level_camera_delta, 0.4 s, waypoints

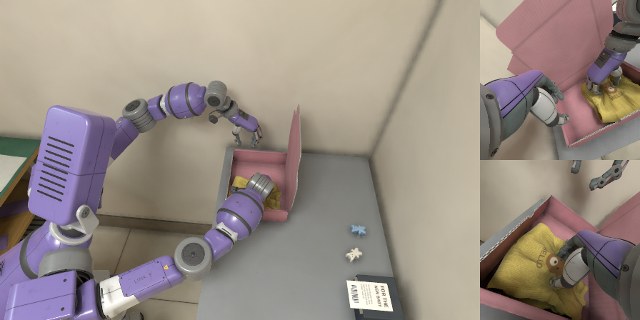R 71 978 704, 0 100 0, 17 0 99, 46, tips 15 16 124, 21 77 126, 4 77 126, -12 75 122. L 31 838 840, 0 100 0, -99 0 10, 34, tips 15 -23 124, 21 -71 126, 4 -71 125, -13 -71 121. Base. Camera 1002, 1 74 67, 100 -1 0

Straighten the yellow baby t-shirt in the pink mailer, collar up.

R504503498500500500454t502534491i499480495m500488497r500492500 L501500500t500500500i500500500m500500500r500500500 B500500500
